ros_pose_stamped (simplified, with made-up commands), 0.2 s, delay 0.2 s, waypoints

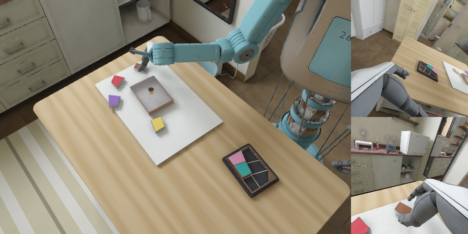R 229 -650 870, 15 -48 -87, -95 -30 0, 26, tips 15 18 125, 15 76 126, 6 44 74. L 308 70 939, -21 -85 -49, -93 2 36, 96, tips 15 12 123, 21 -106 124, 4 -106 125. Base. Camera 879 -169 1667, -50 -26 -82, -46 89 0
right_pose: {position: {x: 0.2293, y: -0.6497, z: 0.8696}, orientation: {x: 0.779, y: -0.572, z: 0.208, w: 0.153}}
right_gripper: {position: 0.0265}
right_thumb: {thumb_x: 0.0149, thumb_y: 0.0184, thumb_z: 0.1246}
right_index: {index_x: 0.0149, index_y: 0.0761, index_z: 0.1260}
right_middle: {middle_x: 0.0063, middle_y: 0.0437, middle_z: 0.0740}
left_pose: {position: {x: 0.3077, y: 0.0697, z: 0.9390}, orientation: {x: 0.663, y: -0.552, z: 0.219, w: 0.455}}
left_gripper: {position: 0.0960}
left_thumb: {thumb_x: 0.0151, thumb_y: 0.0119, thumb_z: 0.1231}
left_index: {index_x: 0.0212, index_y: -0.1056, index_z: 0.1243}
left_middle: {middle_x: 0.0041, middle_y: -0.1062, middle_z: 0.1253}
base: {forward: 0.0000, left: 0.0000, turn_left: 0.000}

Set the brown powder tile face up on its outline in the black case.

right_pose: {position: {x: 0.2321, y: -0.6551, z: 0.8556}, orientation: {x: 0.779, y: -0.572, z: 0.208, w: 0.152}}
right_gripper: {position: 0.0263}
right_thumb: {thumb_x: 0.0149, thumb_y: 0.0178, thumb_z: 0.1245}
right_index: {index_x: 0.0149, index_y: 0.0755, index_z: 0.1259}
right_middle: {middle_x: 0.0063, middle_y: 0.0438, middle_z: 0.0733}
left_pose: {position: {x: 0.3075, y: 0.0693, z: 0.9393}, orientation: {x: 0.663, y: -0.552, z: 0.219, w: 0.455}}
base: {forward: -0.0001, left: -0.0001, turn_left: 0.000}
